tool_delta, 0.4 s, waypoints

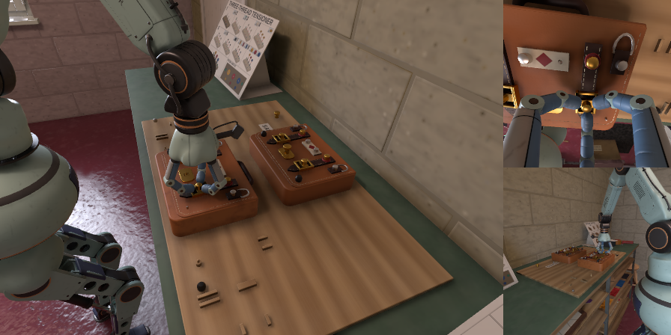R -98 424 452, 0 100 -1, -3 -1 -100, 19, tips 0 -18 133, 15 8 132, -15 9 133. Base. Camera 503, 2 63 78, 100 -3 0

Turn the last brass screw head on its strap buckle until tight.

R500500500501500401499t500500500i500500500m500500500 B500500500
